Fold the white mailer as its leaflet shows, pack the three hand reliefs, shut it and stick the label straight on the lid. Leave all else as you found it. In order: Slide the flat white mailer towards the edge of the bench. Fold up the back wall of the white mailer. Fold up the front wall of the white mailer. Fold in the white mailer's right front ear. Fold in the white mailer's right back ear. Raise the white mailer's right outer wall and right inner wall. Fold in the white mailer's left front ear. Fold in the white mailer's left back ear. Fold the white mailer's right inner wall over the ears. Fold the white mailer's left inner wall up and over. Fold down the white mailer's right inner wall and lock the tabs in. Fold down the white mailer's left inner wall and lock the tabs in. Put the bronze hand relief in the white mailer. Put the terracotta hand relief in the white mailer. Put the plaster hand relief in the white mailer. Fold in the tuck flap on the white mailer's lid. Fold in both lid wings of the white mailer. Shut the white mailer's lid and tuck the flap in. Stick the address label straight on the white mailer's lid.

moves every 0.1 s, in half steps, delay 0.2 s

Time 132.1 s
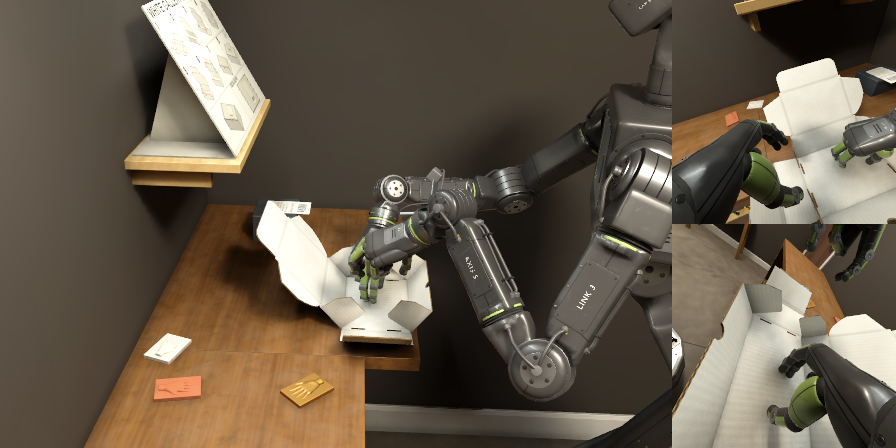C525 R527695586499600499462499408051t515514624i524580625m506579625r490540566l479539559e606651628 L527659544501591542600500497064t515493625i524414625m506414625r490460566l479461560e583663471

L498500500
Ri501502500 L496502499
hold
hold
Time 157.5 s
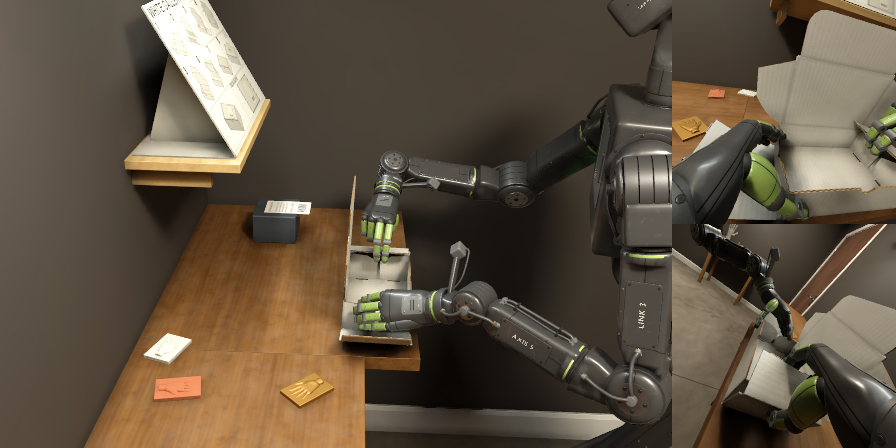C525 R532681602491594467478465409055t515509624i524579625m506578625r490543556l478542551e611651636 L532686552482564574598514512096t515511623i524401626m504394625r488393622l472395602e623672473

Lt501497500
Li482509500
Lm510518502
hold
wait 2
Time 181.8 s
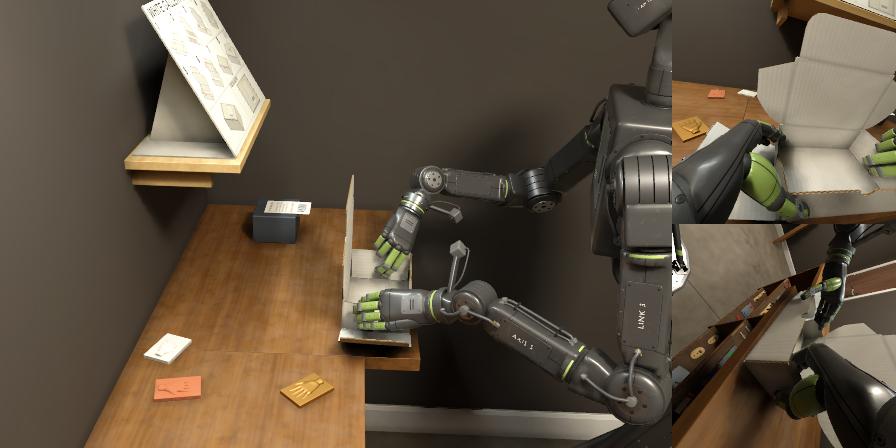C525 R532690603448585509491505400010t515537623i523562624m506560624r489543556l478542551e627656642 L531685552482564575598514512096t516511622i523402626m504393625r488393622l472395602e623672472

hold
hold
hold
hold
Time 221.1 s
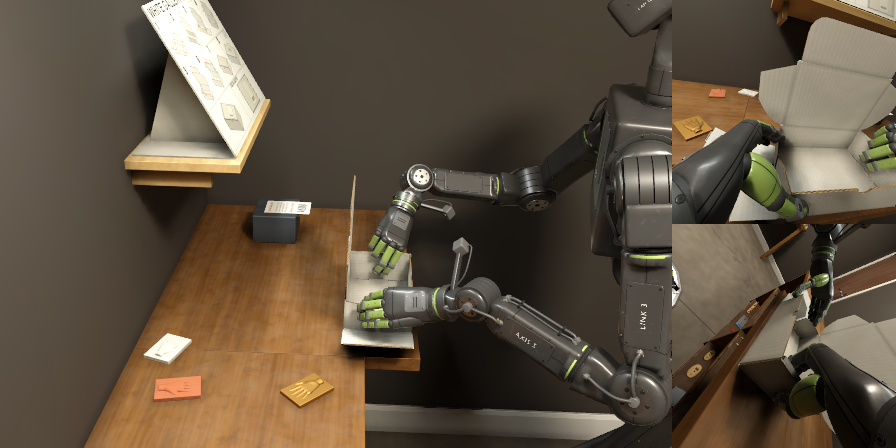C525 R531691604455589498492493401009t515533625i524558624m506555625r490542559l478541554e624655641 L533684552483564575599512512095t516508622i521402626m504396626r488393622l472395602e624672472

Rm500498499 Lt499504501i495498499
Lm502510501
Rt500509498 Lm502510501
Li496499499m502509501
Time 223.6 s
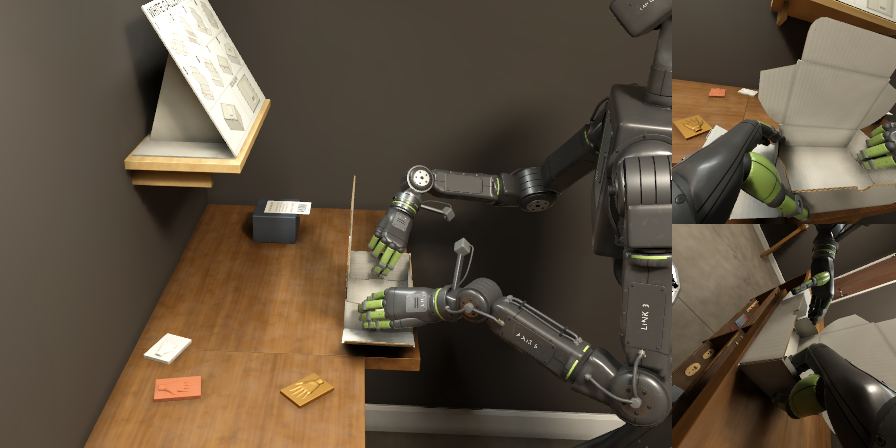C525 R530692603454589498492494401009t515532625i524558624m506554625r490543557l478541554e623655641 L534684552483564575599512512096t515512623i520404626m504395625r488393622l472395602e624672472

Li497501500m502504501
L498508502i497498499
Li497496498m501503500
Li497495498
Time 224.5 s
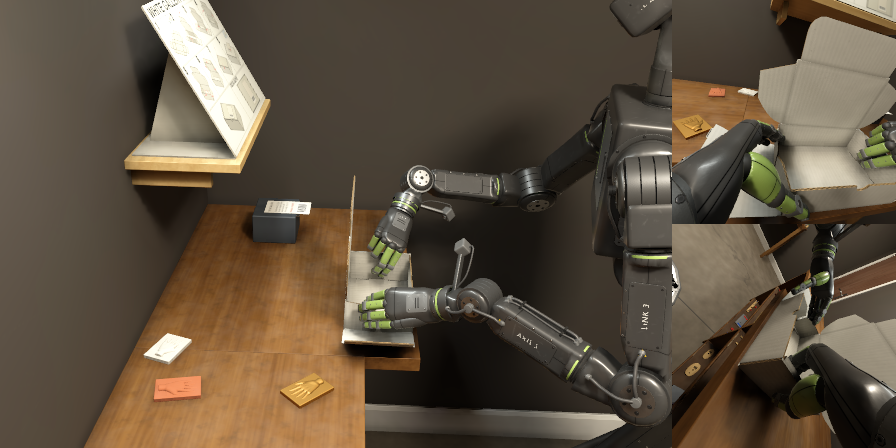C525 R530692603454589498492494401009t515532625i524558624m506554625r490543557l478541554e623655641 L534684552484564575599512511096t515512623i520403627m504393625r488393622l472395602e624672472

Li497494497
Li497493498
hold
Li497495499
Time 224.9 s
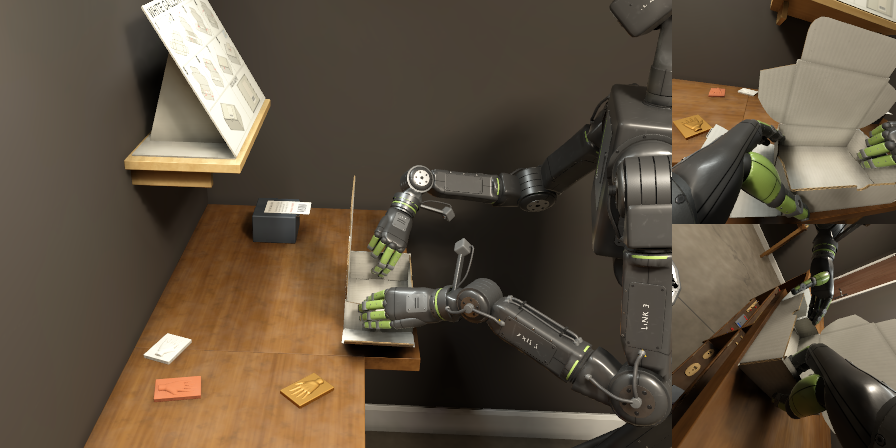C525 R530692603454589498492494401009t515532625i524558624m506554625r490543557l478541554e623655641 L534684552484564575599512511096t515512623i521402626m504393625r488393622l472395602e624672472

Lm501505502
hold
Li498495498
Lm501505501
Lm501505501
Li497497499
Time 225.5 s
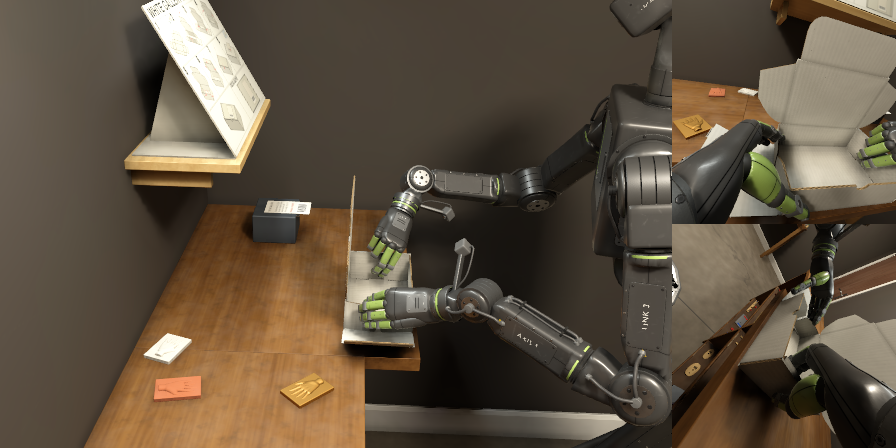C525 R530692603454589498492494401009t515532625i524558624m506554625r490543557l478541554e623655641 L534684552484564575599512511096t515512623i521402626m504393626r488393622l472395602e624672472

hold
Li497498500
hold
Lm502504500
Li496496498
Li496495498
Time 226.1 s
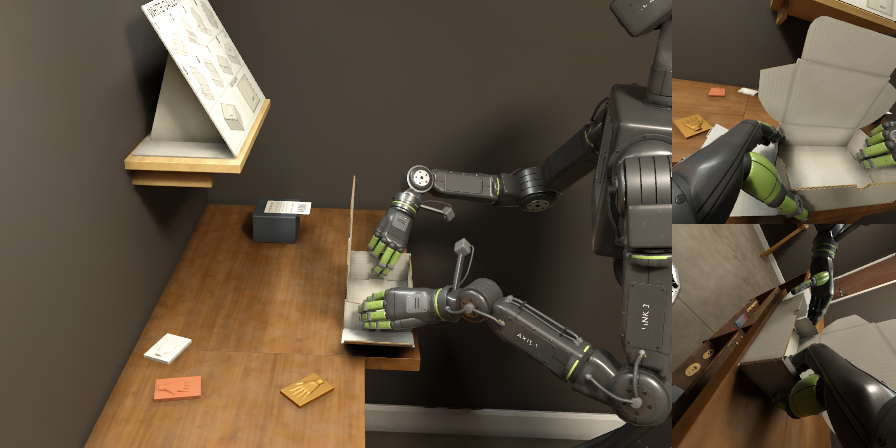C525 R530692603454589498492494401009t515532625i524558624m506554625r490543557l478541554e623655641 L534684552484564575599512511096t515512623i521402627m504394626r488393622l472395602e624672472

Li496494497
hold
hold
Li496495499
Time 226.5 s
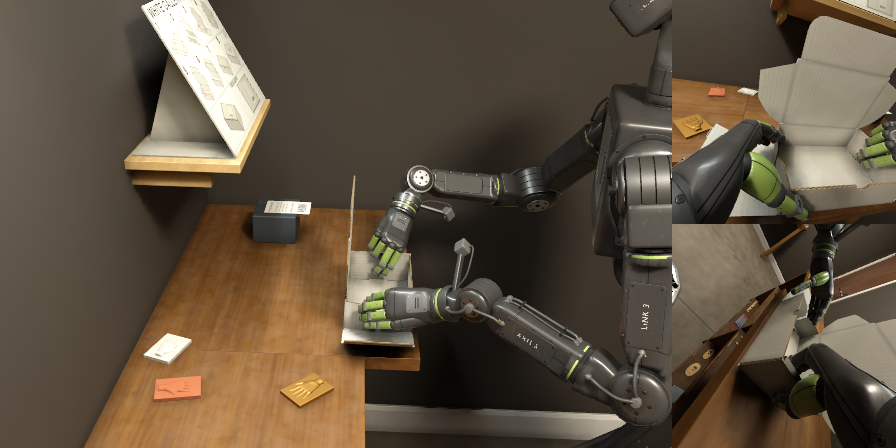C525 R530692603454589498492494401009t515532625i524558624m506554625r490543557l478541554e623655641 L534684552484564575599512511096t515512623i521402626m504394625r488393622l472395602e624672472

Li496496499
Li496497500
Li496498499
hold
Lm503504501
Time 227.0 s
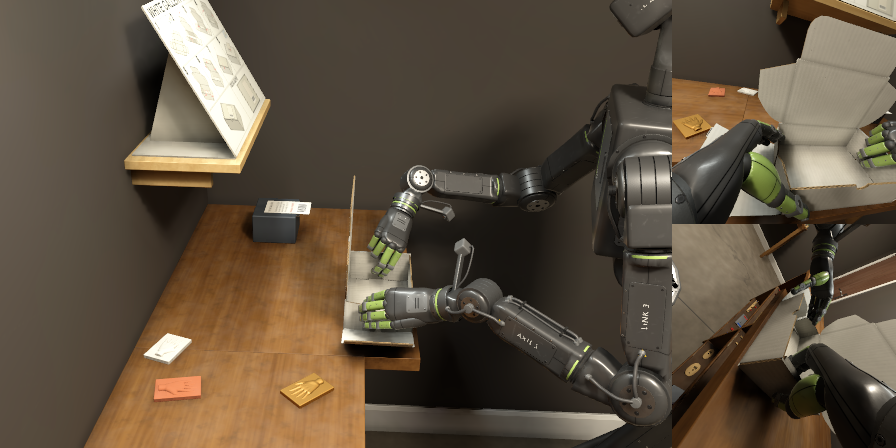C525 R530692603454589498492494401009t515532625i524558624m506554625r490543557l478541554e623655641 L534684552484564575599512511096t515512623i521402626m504394625r488393622l472395602e624672472

hold
Li496498499m503503501
hold
Li496499500
Li496500500
hold
Li495501500
hold
Lm503502500
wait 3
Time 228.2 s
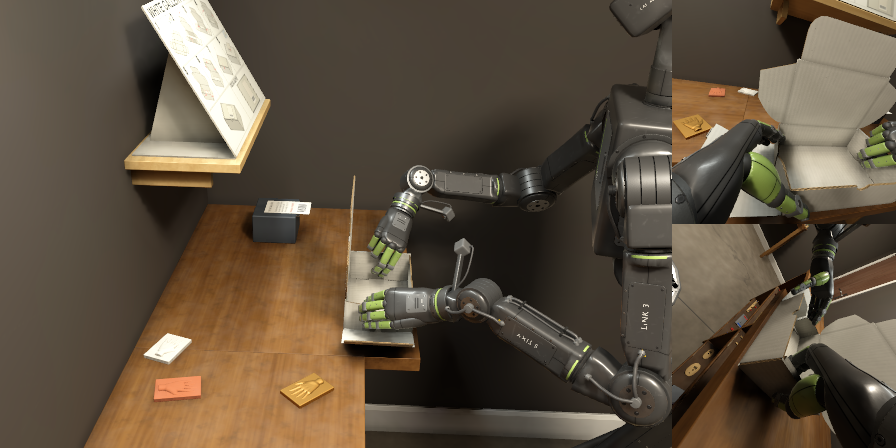C525 R530692603454589498492494401009t515532625i524558624m506554625r490543557l478541554e623655641 L534684552484564575599512511096t515512623i521403626m504394625r488393622l472395602e624672472

Lm503501501
hold
Li495500499
Lm504501500
hold
hold
Li495500500m504500500
Li495501500
hold
Li495502500m503501501
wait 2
Li495502500
Rt500510497m500498499r500499502
R500520500t501519494i499495499m499494497 Lm503500500
R500512500t503529488i498490496m499489494 L497506503i495502500
R500508500t504533485i498489496m499487493r500499500l501501499
R498508498t504533485m499487493r500500499l500501498
L498506502
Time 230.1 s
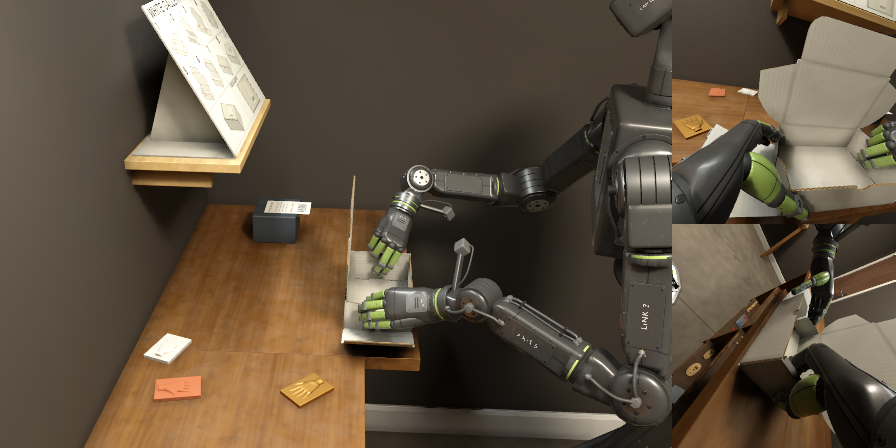C525 R530692604455589498492494401005t515534625i523553623m506553624r490543557l478541554e623655641 L534684552483564575599512512096t515512623i520404626m504394625r488393622l472395602e624672472

Rl500500498 L498506502
Rr500499499
L498506502i496501500
Lm502500501
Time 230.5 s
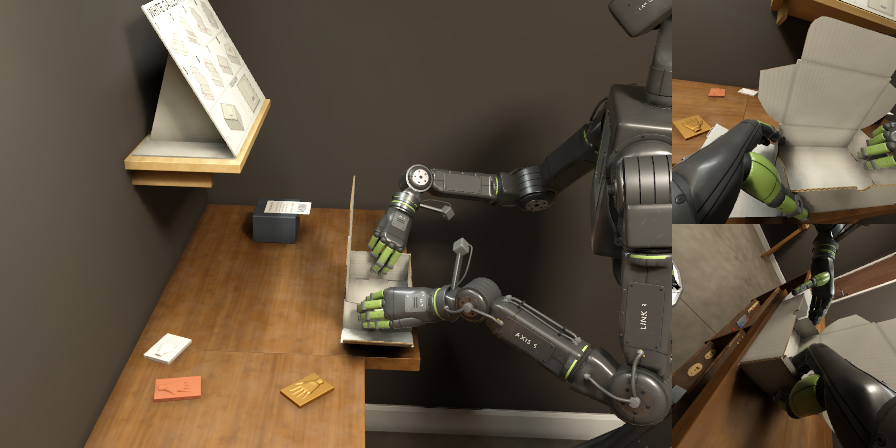C525 R530692604456590498492494400004t515535625i523553623m503553624r490544556l478541551e623655641 L533684552483564575599512512096t515512623i520404626m504394625r488393622l472395602e624672472

L498506502
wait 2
Li496500500m502501500
Rt503532486m502487493
hold
Li497499499
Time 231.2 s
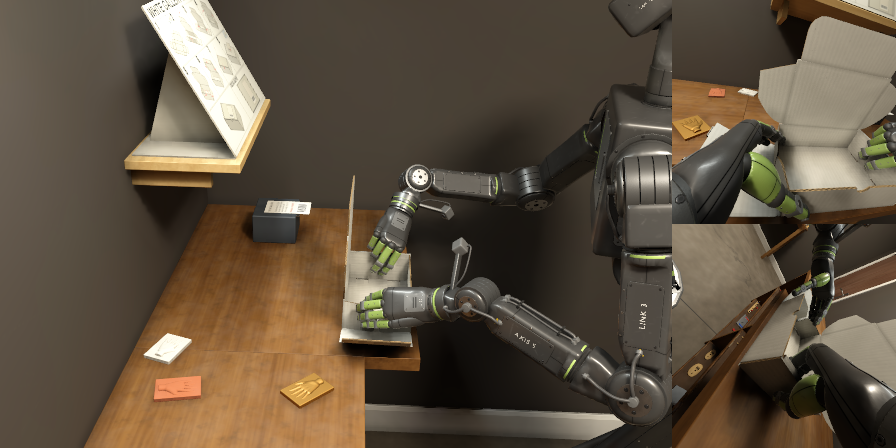C525 R530692604456590498492494400004t515535625i523553623m504553624r490544556l478541551e623655641 L533684552483564575599512512096t515512623i520405627m504393625r488393622l472395602e623672472

R502510498t501528488i499494497m496490495 Li497498499
R500518498t501524490i499496498m496492496 Lm502502500
R500524498t500522492i499497499 Li497500500
R498530498t502521492i499498499m499492496 Li497500500
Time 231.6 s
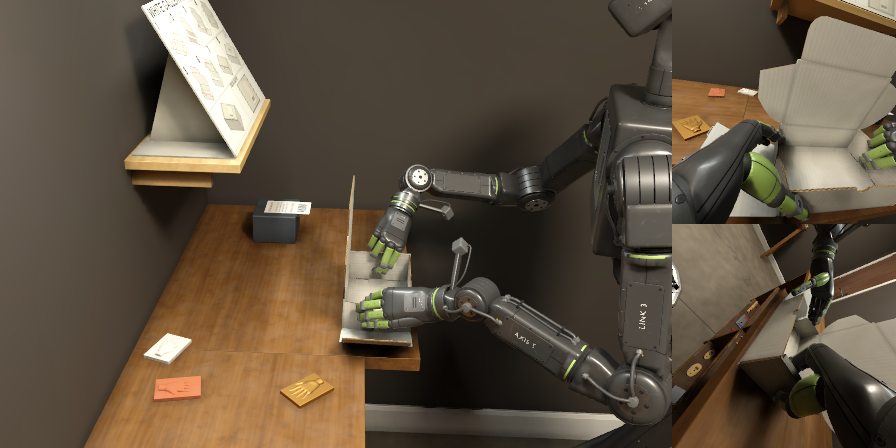C525 R530692604455589498492494401004t516535625i523553623m507554624r490544556l478541551e623655641 L533684552484564575599512512096t515512623i520404626m504393625r488393622l472395602e623672472

R498532498t501520493m500493496 Li497500500
R498534500t501519494i500499500m500494497 Li497499499m502504501
R498536500 Li497498499
Rt501518494 Lm501505501
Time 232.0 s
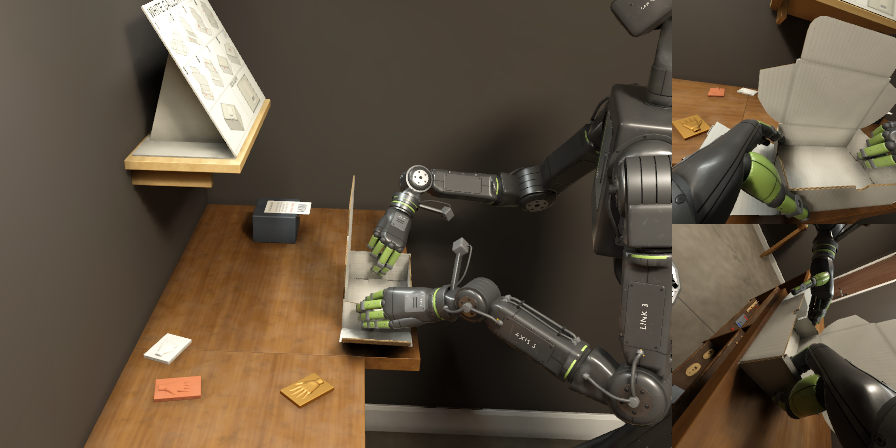C525 R530692604454589498492494401005t516534625i523554623m506553624r490544555l478541551e623655640 L533684552484564575599511511096t515512623i520403626m504391625r488393622l472395602e623672472

Li498497499
Li498498499m501506501
hold
Lm501507502
Rt500517495i500499500m500495498 Li498499500
Lm501508502
Li498500500
hold
Lm501508501
hold
hold
hold
Li498500500
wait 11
Lm501506500
R498532500t500512497m500497499
R498524500t500503500i500500499m500499500 L498504502
R500516500t500498500i500502500m500502500
R500510500t500497500i500504501m500504500 Lm502505501
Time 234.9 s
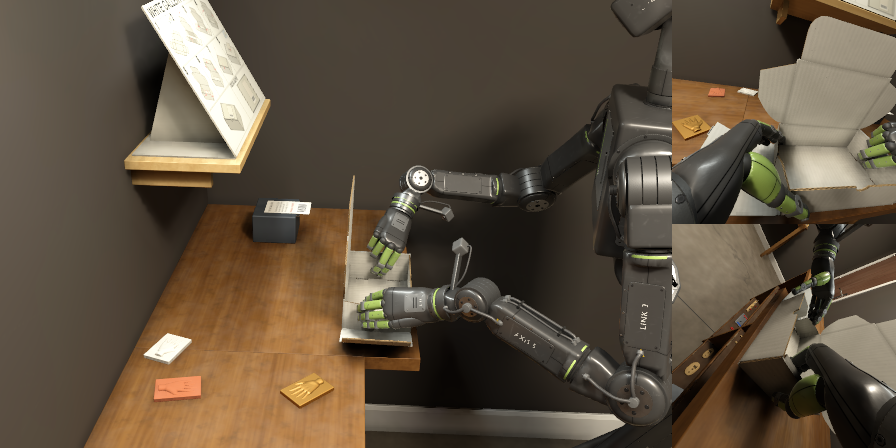C525 R530692603454589498492494401006t516533625i523554624m506553624r490544555l478541550e622655640 L533684552484564575599512511096t515512623i521404626m504395625r488393622l472395602e623672472

R500506500t500496500i500505501m500504500 L500502500m502504501
R500504500t500498499i500502500m500503500r500500501 Lm502503501
R500502500 Li498498499
Lm502502501
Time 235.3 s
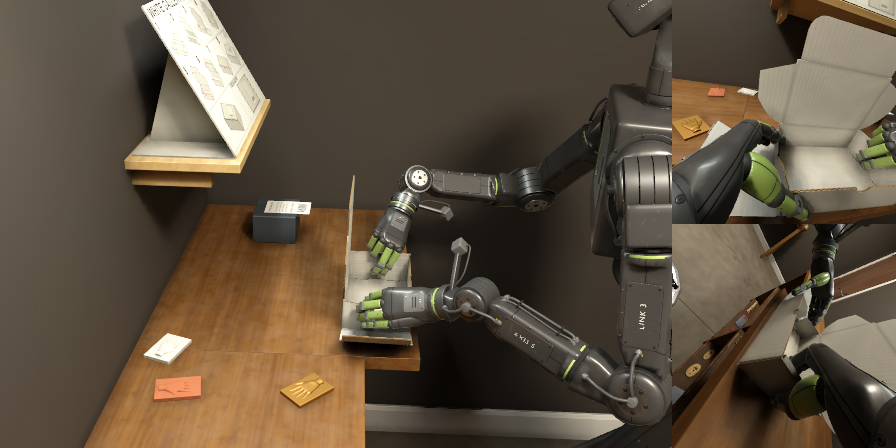C525 R530692603455589498492493401014t516529625i523558624m507557625r490543555l478541550e622655640 L533684552484564575599511511096t515512623i521405627m504396625r488393622l472395602e623672472

hold
Lm502501501
Li498498500
Lm502500501
Rm500501500
hold
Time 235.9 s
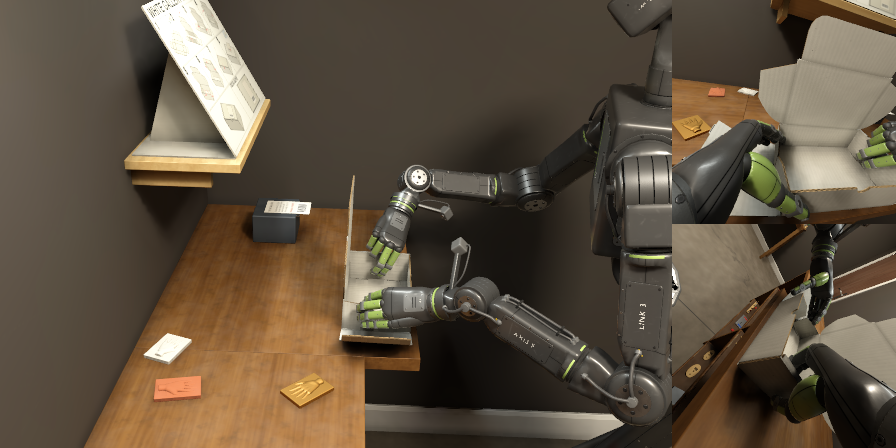C525 R530692604456590498492493401015t516529624i523558624m506558624r490544555l478541551e622655640 L533684552484564575599511511096t515512623i521404627m504395626r488393622l472395602e623672472

Rm500501500 Lm501500500
hold
Li497499500
Lm501500500
Li497499499m501499500
Li497498499
hold
Rr500499501 Li497500500
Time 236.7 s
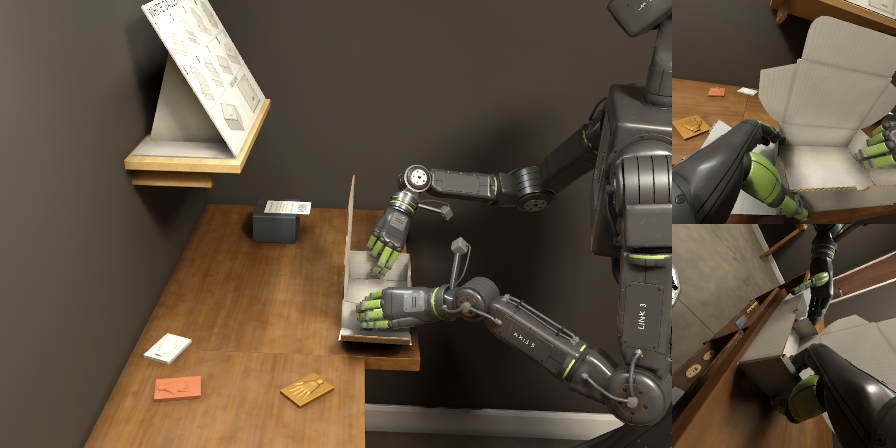C525 R530692604456590498492493401015t516529624i523558624m506559624r490544555l478541551e622655640 L533684552484564575599511511096t515512623i521403626m504394626r488393622l472395602e623672472

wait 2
Li497499500
hold
Rr499500501 Li497497499
Li497496498m501500500
Li497495498
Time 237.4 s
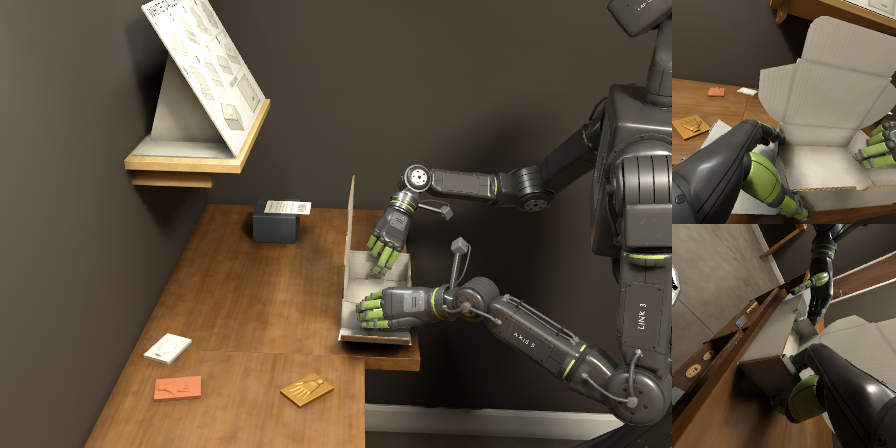C525 R530692604456590497492493401015t516529624i523558624m506559624r490543556l478541551e622655640 L533684552484564575599511511096t515512623i521403627m504393625r488393622l472395602e623672472

hold
Li498496499
hold
Rr501500500 Li498497499m502503500
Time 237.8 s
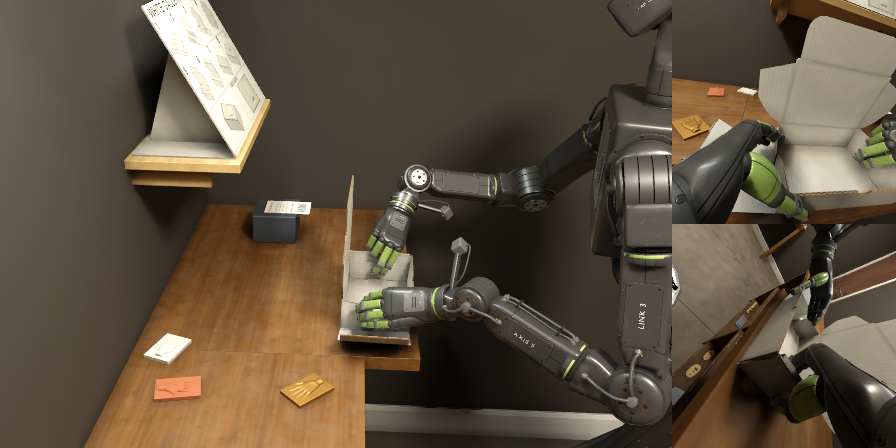C525 R530692604456590497492493401015t516529624i523558624m506559624r489543556l478541551e622655640 L533684552484564575599511511096t515512623i520401626m504392625r488393622l472395602e623672472

L500502500i498498499
Lt501500500
Li498499499m501504500
Li498499500m501504501
Li498500500m501504501
Li498500500m501504501
Li498501500
Lt500499500m501504501
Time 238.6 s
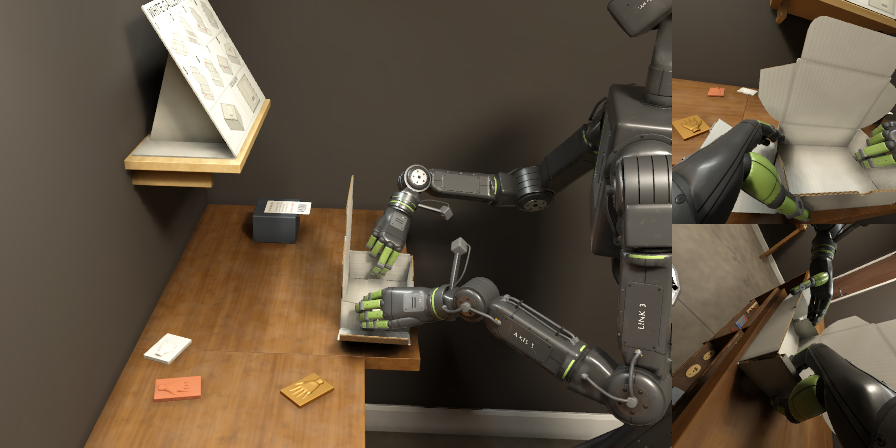C525 R530692604456590497492493401015t516529624i523558624m506559624r490543556l478541551e622655640 L533684552484564575599511511096t516512623i521402626m504393625r488393622l472395602e623672472

Li498501500
Rr499500500 Li498502500m501504501
hold
Li498502501
Lt500499500i498502501m501504502
Lt500498500i498503501
Lt500497500m501504501
Lt500496501i498501500
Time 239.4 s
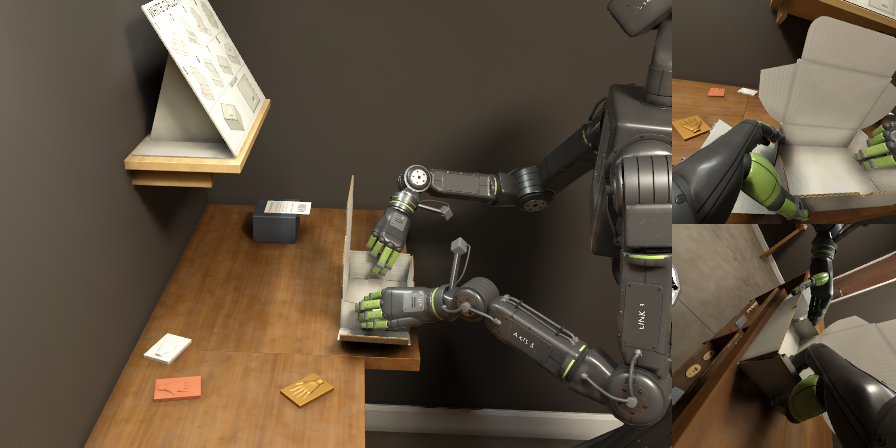C525 R530692603456590498492493401015t516529624i523558624m506559624r489543555l478541551e622655640 L533684552484564575599511511096t516511623i521404627m504394626r488393622l472395602e623672472

hold
Rr501500501 Li498498499
Lt500498500
Li498497499
Li498497499m500504500
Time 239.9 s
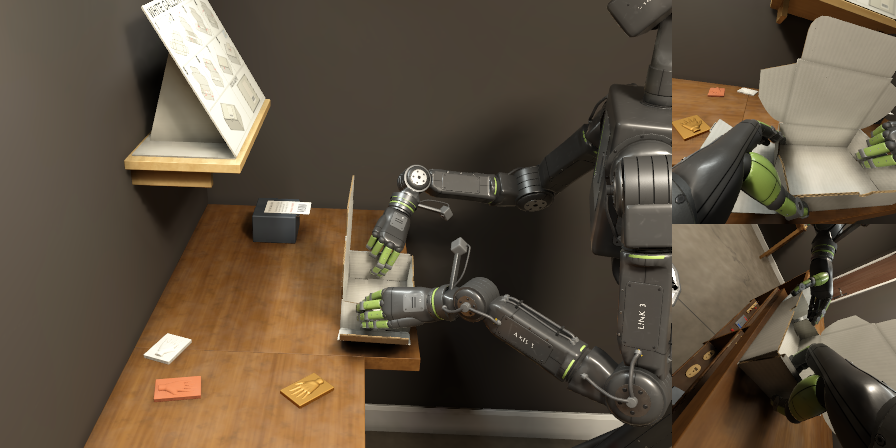C525 R530692604456590498492493401015t516529624i523558624m506559624r490544556l478541551e622655640 L533684552484564575599511511095t515509623i520405627m504394626r488393622l472395602e623672472

R502504500
Li498497499
Lm501503500
Rr499499500
hold
Li499498500m501502501
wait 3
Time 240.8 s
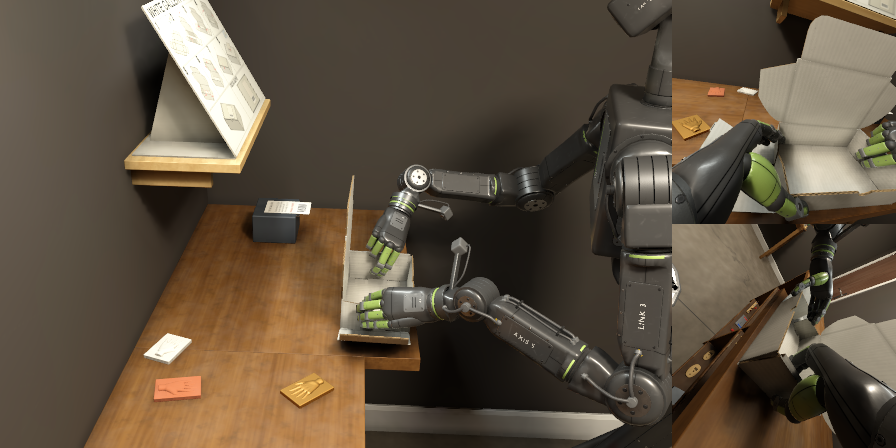C525 R530692604456590498492493401015t516529624i523558624m506559624r489543556l478541551e622655640 L533684552484564575599511511095t515509623i521404626m504394625r488393622l472395602e623672472

hold
hold
hold
Li499498499
Rr501500500 Li499497499
Lm501502500
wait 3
Li498498500
Rr499500500 Lm500502501
hold
Li498498499
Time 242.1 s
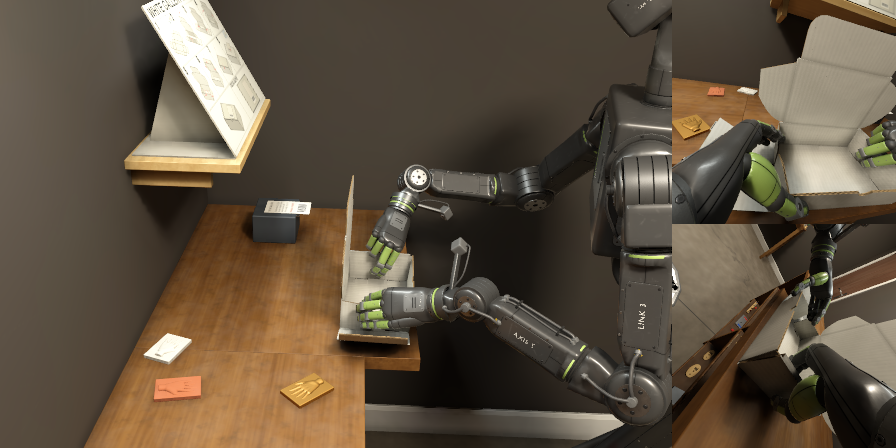C525 R529692604456590498492493401015t516529624i523558624m506559624r490543555l478541551e622655640 L533684552484564575599511511095t516508623i521403627m504394625r488393622l472395602e623672472

Li498497499
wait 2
Rr500500501 Li498496498
hold
Lm501502500
Li499495499
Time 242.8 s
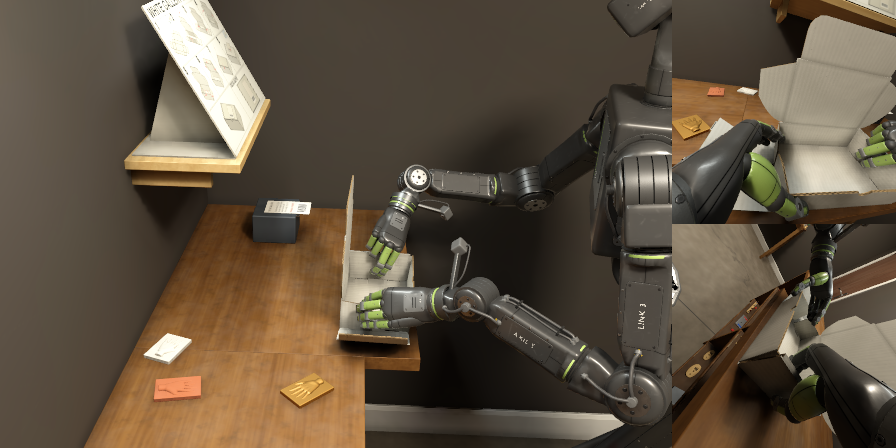C525 R530692604456590498492493401015t516529624i523558624m506559624r489544556l478541551e622655640 L533684552484564575599511511096t515508623i521403626m504393625r488393622l472395602e623672472

Lt500502500i499496499
Rr500499500 Lt500503501i499498500
Ri500501500m500501500r500499501l500500501 Lt500504500
Li498499500m501503501
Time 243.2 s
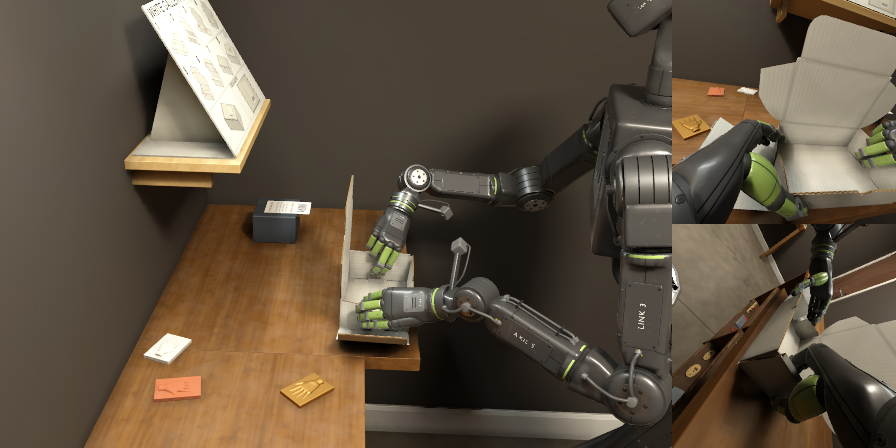C525 R530692604456590497492493401015t516529624i523558624m506559624r489544556l478541551e622655640 L533684552484564575599511511096t515510623i521402626m504393625r488393622l472395602e623672472

Rm500501500 Li498500500m501503501
Lm501504501
hold
hold
hold
Rr501500501
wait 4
Rr499499501 Li498499499
hold
hold
Li498499500
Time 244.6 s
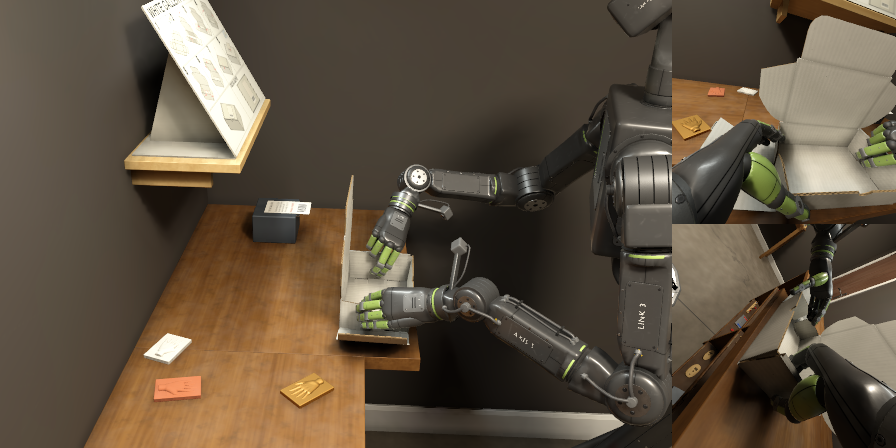C525 R530692604455589497492493401016t516529624i523559624m507561624r490543556l477541552e622655640 L533684552484564575599511511096t516512623i521402626m504394625r488393622l472395602e623672472

Li498500500
hold
Li498501500
Rr500500501
Li498501500m501503500
Rr500501500 Li498502500
hold
hold
Li498501500
Li499501500
Li499502501
Rr500499501
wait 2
